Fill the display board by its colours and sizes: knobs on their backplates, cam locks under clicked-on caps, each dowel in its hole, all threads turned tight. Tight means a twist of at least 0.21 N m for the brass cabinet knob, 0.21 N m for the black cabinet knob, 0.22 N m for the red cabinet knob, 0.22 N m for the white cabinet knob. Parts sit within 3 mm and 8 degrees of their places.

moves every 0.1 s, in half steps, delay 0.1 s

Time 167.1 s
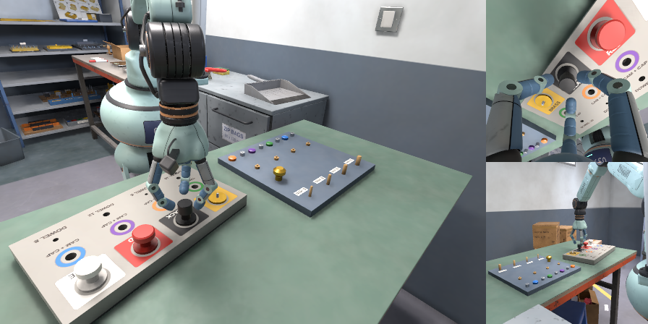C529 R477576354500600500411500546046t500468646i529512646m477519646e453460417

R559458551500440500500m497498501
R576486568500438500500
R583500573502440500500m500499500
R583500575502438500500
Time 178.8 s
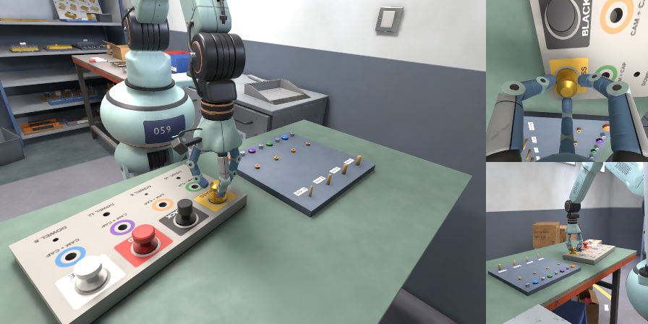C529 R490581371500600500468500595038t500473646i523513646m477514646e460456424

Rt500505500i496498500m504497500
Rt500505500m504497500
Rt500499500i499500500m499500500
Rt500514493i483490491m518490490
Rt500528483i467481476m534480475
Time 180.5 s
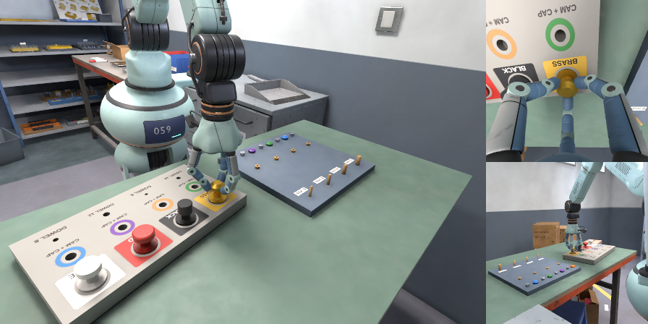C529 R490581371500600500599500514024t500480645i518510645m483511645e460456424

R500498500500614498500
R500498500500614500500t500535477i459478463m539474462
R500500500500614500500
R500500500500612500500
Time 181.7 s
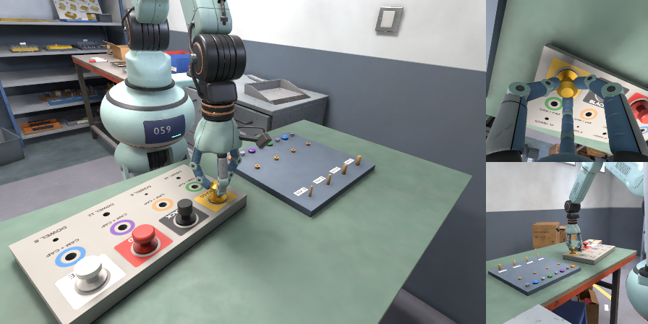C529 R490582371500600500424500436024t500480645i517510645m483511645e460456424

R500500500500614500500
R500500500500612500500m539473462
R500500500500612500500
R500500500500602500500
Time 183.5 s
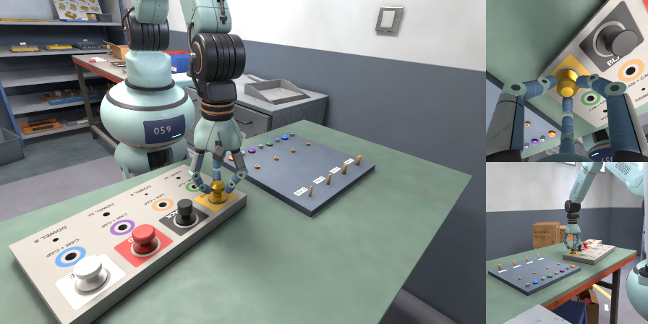C529 R490581371500600500405500530033t500475645i521512646m479513646e460456424

R500500500500388502500t500498501i503501501
R500500500500386502500t500498501i502501501
R500500500500386500500m499500500
R500500500500388500500
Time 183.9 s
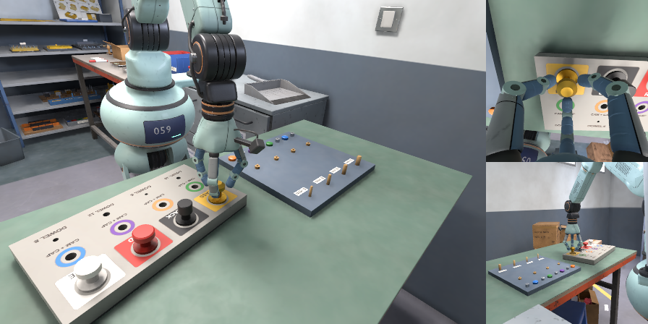C529 R490581371500600500415500448038t500473646i524513647m477514647e460456424

R500500500500386500500
R500500500500386500500
R498500500500386502500
R500500500500386502500
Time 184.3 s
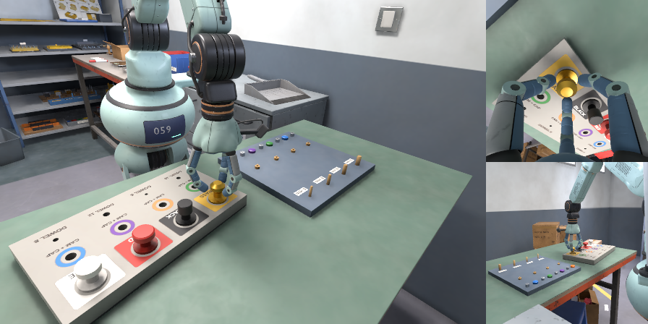C529 R490581371500600500483500401039t500472647i524513647m476514647e460456424

R500500500500386500500
R500500500500386500500
R500500500500386502500
R500500500500386502500
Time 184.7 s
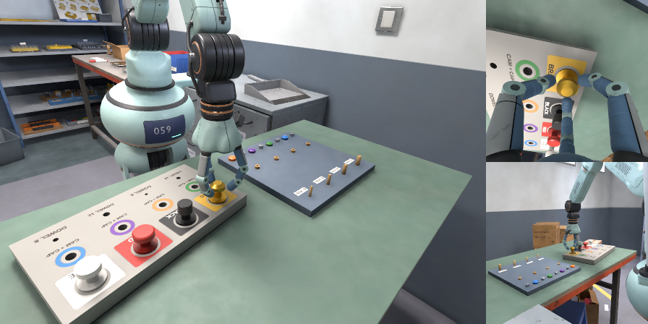C529 R490581371500600500564500423039t500472647i524513647m476514647e460456424

R500500500500388500500
R500500500500388500500
R500500500500386502500
R500500500500386502500
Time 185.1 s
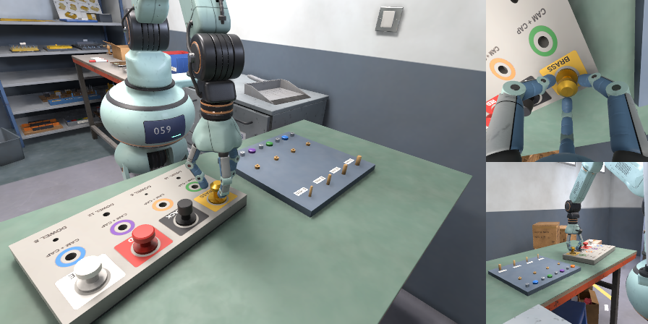C529 R490581371501600500600499497039t500472647i524513647m476514647e460456424

R500500500500386500500
R500500500500386500500
R500500500500386502500
R500500500500388502500
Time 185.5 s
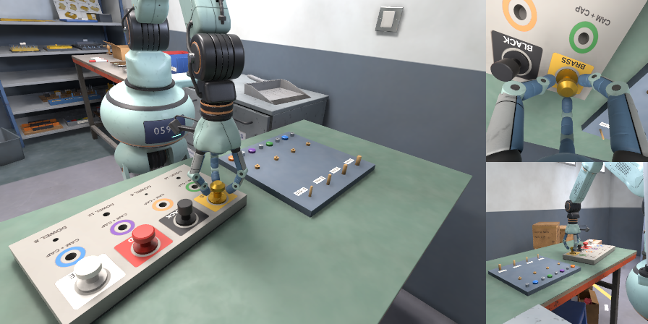C529 R490581371500600500566500575039t500472647i524513647m476514647e460456424

R500500500500390500500
R500500500500400500500
R500500500500414500500
R500500500500450500500
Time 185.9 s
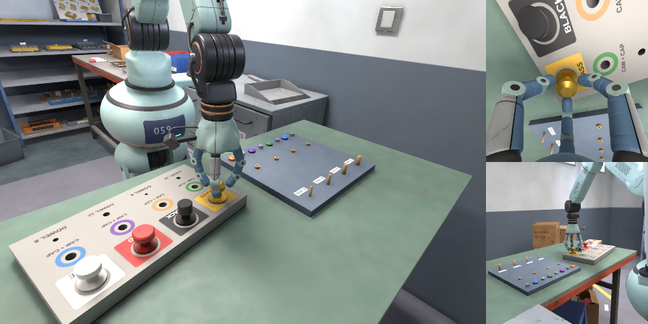C529 R490581371500600500491500600039t500472647i524513647m476514647e460456424

R500500500
hold
hold
Rt500505500i495498500m504497500
hold
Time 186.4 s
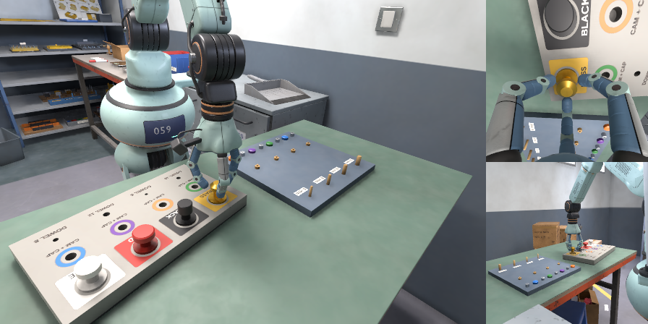C529 R490581371500600500469500595039t500472647i524513647m476514647e460456424

Rt500505500i495497500m504497500
Rt500505500i495497500m505498500
Rt500501500i495497500m505498500
Rt500508496i490494495m510494495
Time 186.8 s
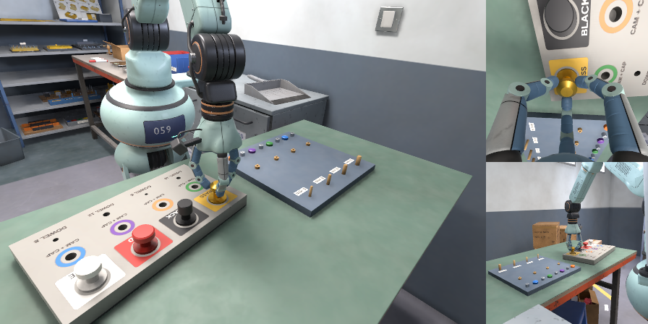C529 R490581371500600500469500595029t500478647i519511648m480511647e460456424

Rt500523488i473484481m527484482
Rt500534478i460477464m540477465
R500500500500518500500t500537475i458476460m542476460
R500498500500552500500t500536475
R500498500500584500500t500535476m541476461
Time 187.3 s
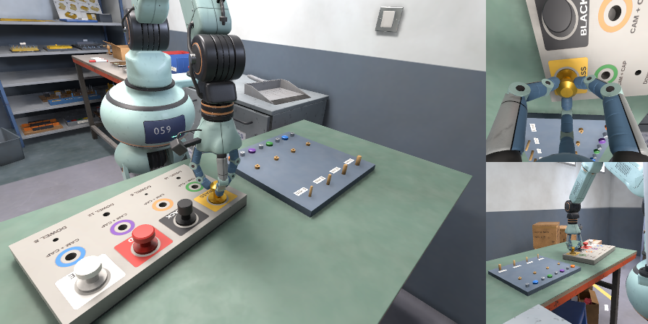C529 R490582371500600500474499597024t500480646i517510646m482510646e460456424

R500498500498602498500
R500498500498610498500
R500498500500612500500
R500498500502612500500
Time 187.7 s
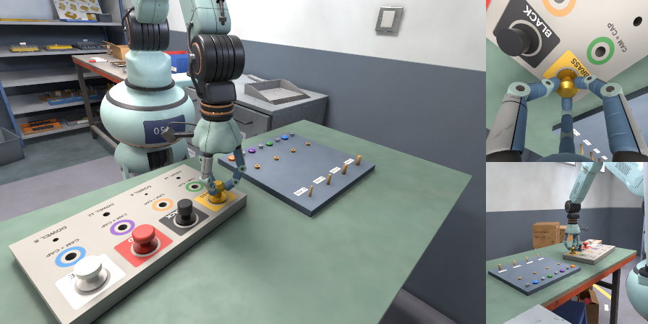C529 R490582371500600500545500589024t500480645i517510646m482510646e460456424

R500498500500614500500
R500498500498612500500
R500498500500612498500
R500498500500614498500
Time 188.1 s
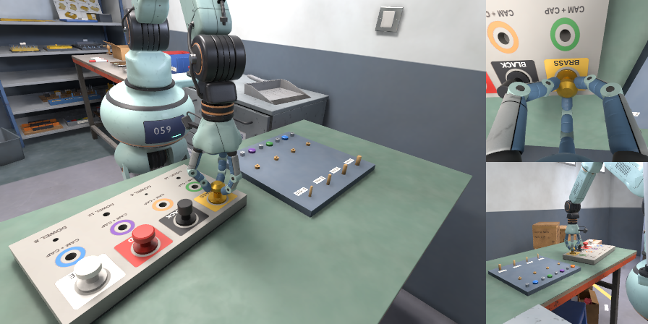C529 R490582371500600500597500524024t500480645i517510646m482510646e460456424

R500498500500614500500
R500498500500614500500
R500498500500614500500
R500498498500614500500
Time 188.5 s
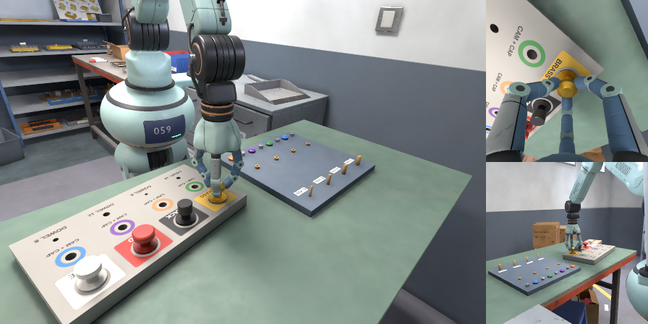C529 R490582371500600500582500442024t500480645i517510646m482510646e460456424

R500500498500614500500
R500500500500612500500
R500500500500614500500
R500500500500614500500
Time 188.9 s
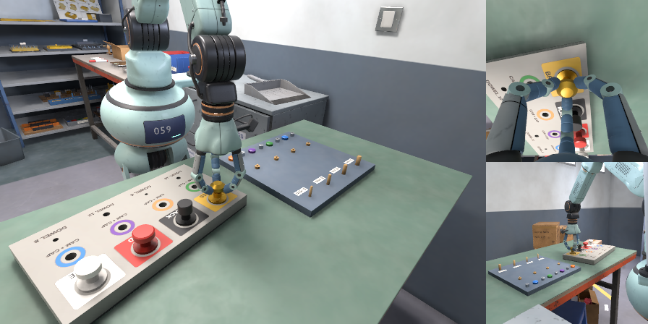C529 R490582371500600501510501400024t500480645i517510646m482510646e460456424

R500500500498614500500
R500500500498612500500
R500500500500614498500
R500500500500616498500
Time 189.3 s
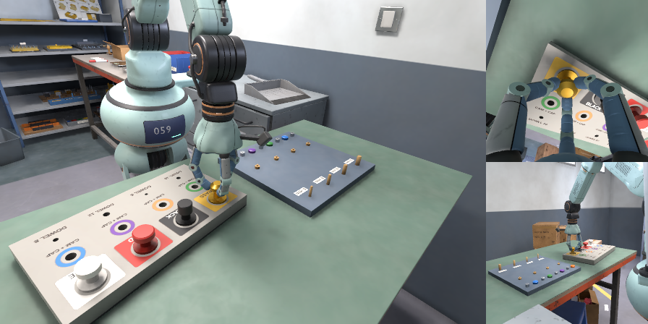C529 R490582371500600500431500427024t500480645i517510646m482510646e461456424

R500500500500614500500
R500500500500614500500
R500500500500612498500t500534477i458477460
R500500500500606498500
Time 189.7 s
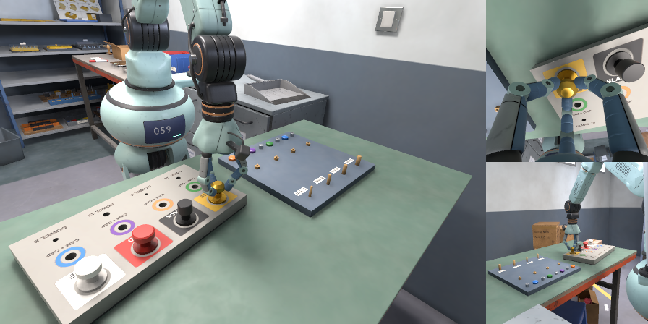C529 R490582371500600500400500506024t500480645i517510646m482510646e460456424

R500500500500596500500
R500500500500570500500
R500500500500532500500
R500500500500508500500
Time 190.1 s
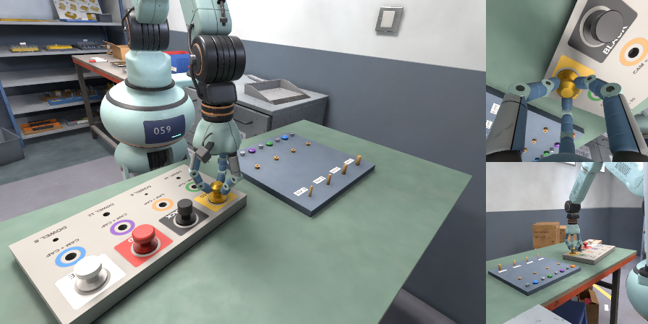C529 R490582371500600500427500568024t500480645i517510646m482510646e460456424

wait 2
R500498500t500519491i475486484m524485485
Rt500501500i499500500m501500500
R500498500t500498500i501501500m499501500
R500498500500494500500t500496500i503502500m497502500
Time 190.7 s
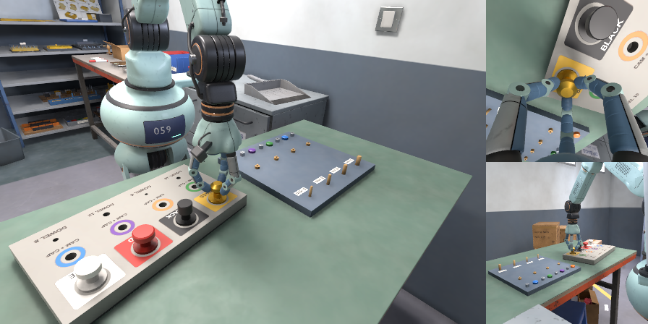C529 R490582371500600500429500570026t500479646i518511646m481511646e460456424

R500500500500464500500t500496499i503502499m497501499
R500500500500430500500
R500500500500406500500t500499500i503502500m498501500
R500500500500392500500t500499501m498501501
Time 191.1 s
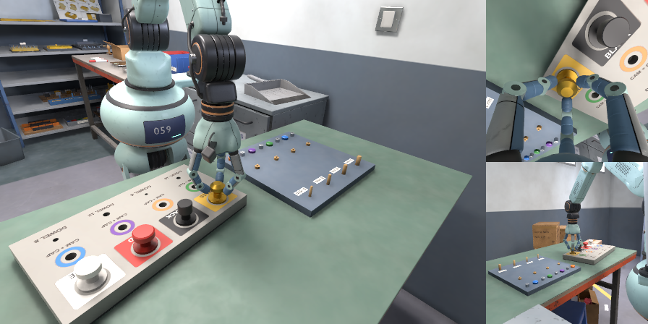C529 R490582371500600500413500549034t500475645i521513646m478512646e460456424

R500500500500386500500t500498501i502501501
R500500500500386500500
R500500500500386500500m499501500
R500500500500388500500
